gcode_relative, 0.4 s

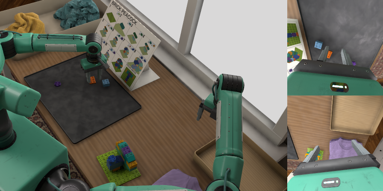R 623 -417 279, 0 0 -100, 0 -100 0, 110. L 655 195 103, 0 0 -100, -91 41 0, 43. Camera -204 -578 1225, 60 34 -73, 58 -81 10

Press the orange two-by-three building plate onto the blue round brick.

T1 G91 G1 X-0.2 Y0.4 Z0.3
T2 G91 G1 X38.6 Y47.1 Z-41.0 A0.2 B0.5 C-11.5 S43.2
